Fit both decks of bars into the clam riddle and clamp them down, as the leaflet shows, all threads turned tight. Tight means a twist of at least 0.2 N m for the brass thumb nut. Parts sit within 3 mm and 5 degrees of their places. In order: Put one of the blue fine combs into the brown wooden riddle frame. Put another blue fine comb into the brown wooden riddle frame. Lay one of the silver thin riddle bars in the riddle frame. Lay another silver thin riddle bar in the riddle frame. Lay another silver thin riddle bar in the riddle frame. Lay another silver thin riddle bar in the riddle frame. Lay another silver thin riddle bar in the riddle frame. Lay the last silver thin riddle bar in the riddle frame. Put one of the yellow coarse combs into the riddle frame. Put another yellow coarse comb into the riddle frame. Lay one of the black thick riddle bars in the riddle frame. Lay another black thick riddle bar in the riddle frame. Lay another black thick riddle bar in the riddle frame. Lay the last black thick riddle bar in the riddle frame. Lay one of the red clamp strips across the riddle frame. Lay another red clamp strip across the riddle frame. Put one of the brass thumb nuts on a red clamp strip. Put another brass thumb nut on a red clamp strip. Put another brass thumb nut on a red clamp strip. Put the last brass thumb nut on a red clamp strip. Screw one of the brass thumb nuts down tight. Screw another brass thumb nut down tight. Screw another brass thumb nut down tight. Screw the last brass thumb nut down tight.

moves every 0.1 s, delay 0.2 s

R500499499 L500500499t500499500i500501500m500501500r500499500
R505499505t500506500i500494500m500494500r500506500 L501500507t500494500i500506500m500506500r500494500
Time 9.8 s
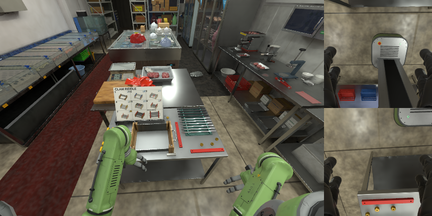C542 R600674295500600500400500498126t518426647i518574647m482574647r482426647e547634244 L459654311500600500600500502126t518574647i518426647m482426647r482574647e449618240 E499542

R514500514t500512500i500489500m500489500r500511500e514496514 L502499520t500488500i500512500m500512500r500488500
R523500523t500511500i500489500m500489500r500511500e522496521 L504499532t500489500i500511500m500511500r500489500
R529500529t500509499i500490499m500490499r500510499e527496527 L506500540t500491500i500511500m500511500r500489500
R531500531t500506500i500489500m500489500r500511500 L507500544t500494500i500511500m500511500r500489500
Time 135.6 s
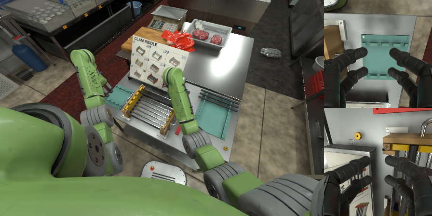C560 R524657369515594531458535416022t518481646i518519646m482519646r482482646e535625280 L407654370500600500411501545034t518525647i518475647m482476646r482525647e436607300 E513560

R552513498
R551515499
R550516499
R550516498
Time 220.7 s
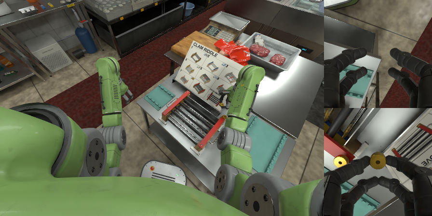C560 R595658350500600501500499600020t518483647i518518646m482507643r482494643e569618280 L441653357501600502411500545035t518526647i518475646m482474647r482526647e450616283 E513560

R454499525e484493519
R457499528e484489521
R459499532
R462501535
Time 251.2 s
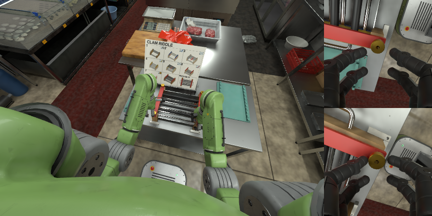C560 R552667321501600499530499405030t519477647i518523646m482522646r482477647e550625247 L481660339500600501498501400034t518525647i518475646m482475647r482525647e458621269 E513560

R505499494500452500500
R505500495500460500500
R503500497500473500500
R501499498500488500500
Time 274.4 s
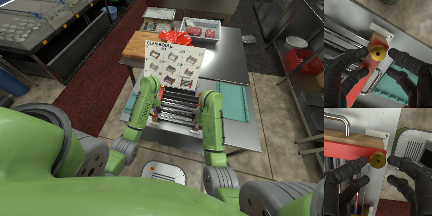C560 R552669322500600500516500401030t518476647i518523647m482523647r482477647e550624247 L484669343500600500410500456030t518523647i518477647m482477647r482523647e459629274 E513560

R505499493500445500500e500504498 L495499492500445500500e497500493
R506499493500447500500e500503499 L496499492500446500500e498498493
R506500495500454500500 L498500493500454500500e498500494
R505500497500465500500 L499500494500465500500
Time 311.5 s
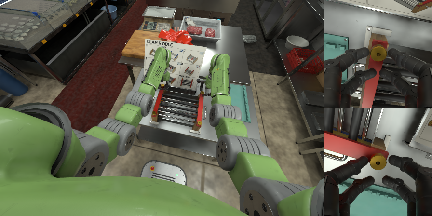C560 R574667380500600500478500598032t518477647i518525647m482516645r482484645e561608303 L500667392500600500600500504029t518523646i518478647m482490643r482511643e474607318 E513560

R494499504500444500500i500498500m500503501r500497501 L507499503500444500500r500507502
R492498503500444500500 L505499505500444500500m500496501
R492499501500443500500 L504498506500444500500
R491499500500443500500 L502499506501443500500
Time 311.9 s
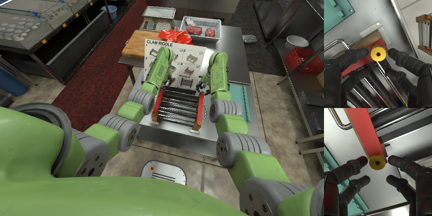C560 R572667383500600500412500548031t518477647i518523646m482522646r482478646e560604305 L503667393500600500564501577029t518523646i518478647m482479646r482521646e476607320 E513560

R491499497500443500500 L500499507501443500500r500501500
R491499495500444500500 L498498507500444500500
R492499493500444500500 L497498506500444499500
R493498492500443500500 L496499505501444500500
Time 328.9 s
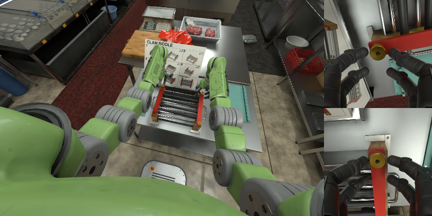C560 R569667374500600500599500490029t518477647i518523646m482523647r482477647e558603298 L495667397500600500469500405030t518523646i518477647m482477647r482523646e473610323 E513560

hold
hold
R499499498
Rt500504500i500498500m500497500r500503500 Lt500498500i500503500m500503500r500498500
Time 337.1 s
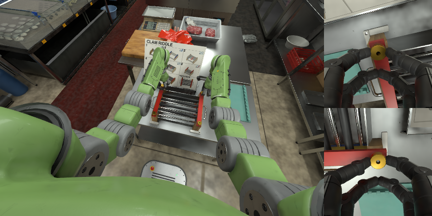C560 R574667378500600500525500597018t516484647i518518647m482505643r482495643e561610301 L497667392500600500588500453018t520517646i518483646m482496642r482506642e473607318 E513560

Rt500499499i500501499m500501499r500499499 Lt500501500i500499500m500499500r500501500
Rt500498500i500501500m500502500r500498500 Lt500501500i500498500m500498500r500502500
Rt501495500i500504500m500508501r500492501 Lt499505500i500495500m500492501r500508501
Rt501489500i500511500m500517503r500483503 Lt499512500i500489500m500482503r500517503
R499499499t501486500i500515500m500522503r500478503 Lt499516500i500485500m500476504r500522503
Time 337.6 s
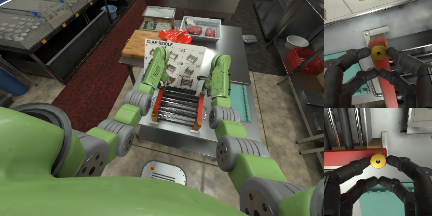C560 R574667378500600500526500597025t516480647i518521647m482508643r482492643e561610301 L498667392500600500588500452025t520521646i518480647m482493642r482509643e473607318 E513560

Rt501484499i500517499m500524502r500476502 Lt499517500i500483500m500474503r500524502
Rt501486500i500514500m500520501r500480501 Lt500512500i500486500m500480502r500519501
Rt501492500i500508500 Lt500506500
Rr500493500 Lm500494500
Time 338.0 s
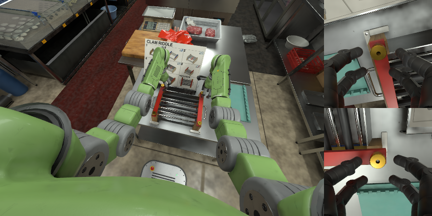C560 R574667378500600500526500597054t518465647i518535647m482530646r482470646e561610302 L498667392500600500588500452056t519537647i518465647m482470646r482531646e473607318 E513560

Rm500503500
hold
L500498498r500501500
hold
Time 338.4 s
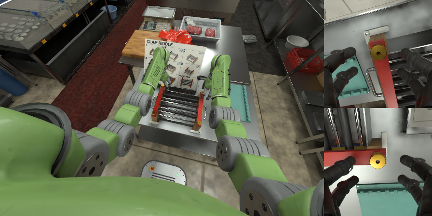C560 R574667378500600500526500597069t519457647i518543647m482542646r482458646e561610301 L498667392500600500588500452070t519543647i518457647m482457647r482542646e473607318 E513560

R500498498
L499498499
R500498498
R499497498 L499497499
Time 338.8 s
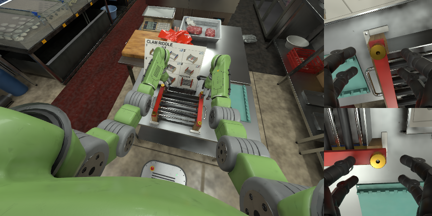C560 R574666378500600500526500597069t519457647i518543647m482543646r482457646e561610301 L498666392500600500588500452070t519543647i518457647m482457647r482543646e473607318 E513560

R500489498 L499489498
R502480498500499500500 L498480499500499500500
R509473496500496500500 L490474501500495500500
R518471494500493500500 L481472503500491500500
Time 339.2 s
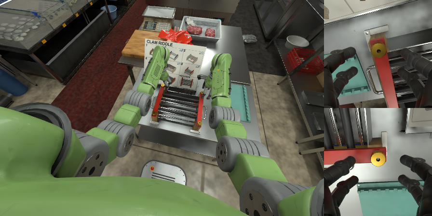C560 R574663377500600500526500597070t519457647i518543647m482543646r482457646e561610301 L497663392500600500588500452070t519543647i518457647m482457647r482543646e473606318 E513560

R526474492500492500500 L473474504500490500500
R531479491500493500500 L468478506500491500500
R534482490499494500500 L466481507499492500500
R534483490499495499500 L466484507499494501500
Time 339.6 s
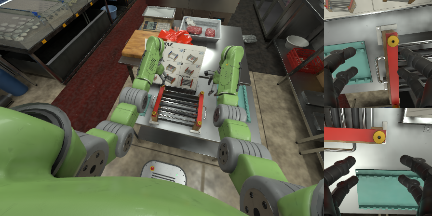C560 R585651375499600501515499599070t519457647i518543647m482543646r482457646e567606301 L487651395501600501594500465070t519543647i518457647m482457647r482543646e468601319 E513560

R529485492500496499500 L471486506500495501500
R521489493500497500500 L477489504500496500500
R511494495 L487493501500498500500
R503497497
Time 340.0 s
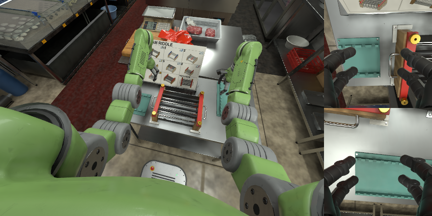C560 R597646372500600500509500600070t519457647i518543647m482543646r482457646e572603301 L475646397500600500596500472070t519543647i518457647m482457647r482543646e464598321 E513560

hold
hold
hold
hold
R500499498 L500500498
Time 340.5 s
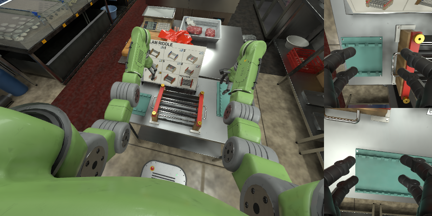C560 R598645372500600500508500600070t519457647i518543647m482543646r482457646e573602301 L473645398500600500596500473070t519543647i518457647m482457647r482543646e462597322 E513560

hold
L500500499
hold
hold
hold
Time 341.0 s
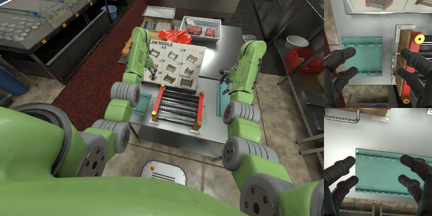C560 R599645372500600500508500600070t519457647i518543647m482543646r482457646e573602301 L473645398500600500596500473070t519543647i518457647m482457647r482543646e462597322 E513560

hold
hold
hold
hold
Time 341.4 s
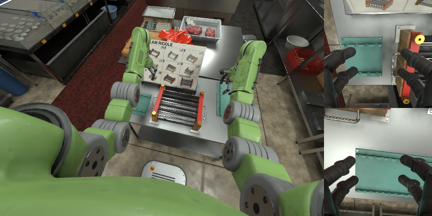C560 R599645372500600500508500600070t519457647i518543647m482543646r482457646e573602301 L473645398500600500596500473070t519543647i518457647m482457647r482543646e462597322 E513560

hold
hold
hold
hold
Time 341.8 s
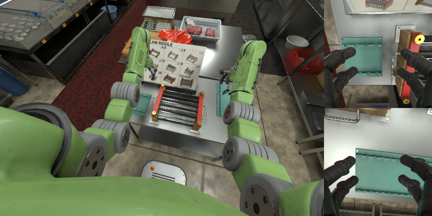C560 R599645372500600500508500600070t519457647i518543647m482543646r482457646e573602301 L473645398500600500596500473070t519543647i518457647m482457647r482543646e462597322 E513560

done
